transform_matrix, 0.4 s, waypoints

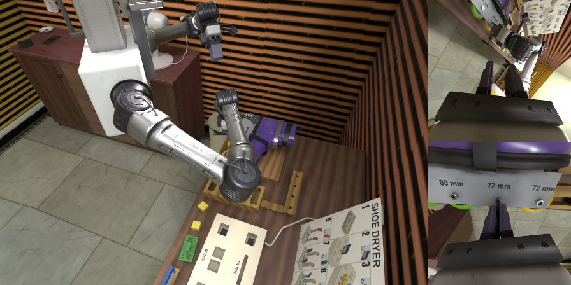R 374 -166 137, 11 -4 -99, -37 -93 0, 5. L 368 39 373, 4 -70 -71, 4 -71 70, 24. Base. Camera 150 -894 878, 14 68 -72, 97 -23 -3
right matrix: 0.923 -0.368 0.107 0.374 -0.366 -0.930 -0.040 -0.166 0.114 -0.002 -0.993 0.137; gripper: 0.005
left matrix: 0.998 0.041 0.044 0.368 0.061 -0.710 -0.702 0.039 0.002 0.703 -0.711 0.373; gripper: 0.024
base: 0.000 0.000 0.000

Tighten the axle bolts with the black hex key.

right matrix: 0.823 -0.562 0.088 0.376 -0.559 -0.827 -0.054 -0.163 0.104 -0.005 -0.995 0.134; gripper: 0.000
left matrix: 0.998 0.042 0.044 0.368 0.061 -0.710 -0.702 0.039 0.002 0.703 -0.711 0.373
